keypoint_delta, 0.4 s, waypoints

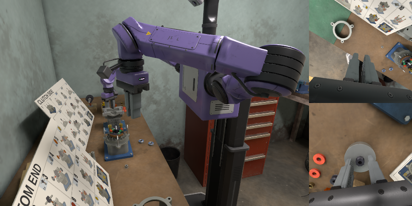R -305 482 1212, 1 100 0, -60 0 -80, 34. L -64 217 516, 0 100 0, -63 0 78, 13. Base. Camera 534, 0 34 94, 100 1 0

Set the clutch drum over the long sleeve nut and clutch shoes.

R500510500500499500500499500 L500500500 B500500500
